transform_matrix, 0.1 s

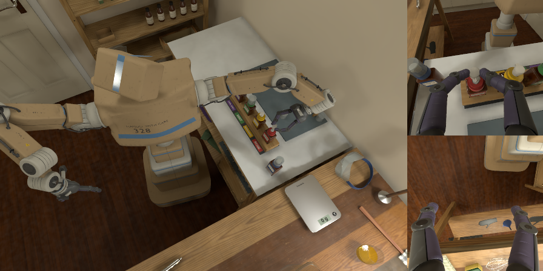R 301 -362 185, 0 0 -100, 0 100 0, 126, tips 0 -74 146, 0 74 147. L 205 542 182, 5 -81 -59, -100 -6 0, 14, tips 0 15 146, 0 -16 146. Base. Camera 617 96 1145, -42 10 -90, 25 97 -1
right matrix: -1.000 0.001 -0.002 0.301 0.001 1.000 -0.001 -0.362 0.002 -0.001 -1.000 0.185; gripper: 0.126; thumb: 0.000 -0.074 0.146; index: 0.000 0.074 0.147
left matrix: 0.037 -0.998 0.049 0.205 -0.590 -0.061 -0.805 0.542 0.807 0.001 -0.591 0.182; gripper: 0.014; thumb: 0.000 0.015 0.146; index: 0.000 -0.016 0.146
base: 0.000 0.000 0.000

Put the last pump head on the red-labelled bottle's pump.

left matrix: 0.035 -0.998 0.050 0.205 -0.591 -0.061 -0.804 0.542 0.806 -0.001 -0.592 0.182; gripper: 0.000; thumb: 0.000 0.002 0.140; index: 0.000 0.003 0.139
